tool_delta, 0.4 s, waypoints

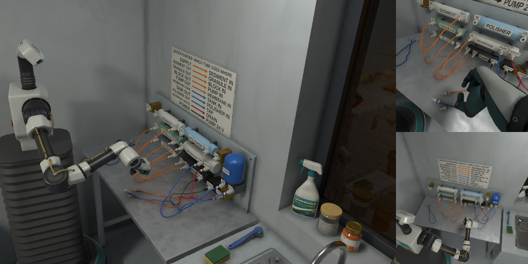R -262 987 1527, -30 91 30, 70 0 71, 6, tips 18 32 107, 18 62 108, 6 43 74, -10 40 66, -21 39 59. Base. Camera 1970, 2 44 90, 100 -5 0

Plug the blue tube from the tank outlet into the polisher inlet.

R495499500500500500501t500500499i500500500m499500501r500500500l501500499 B500507487
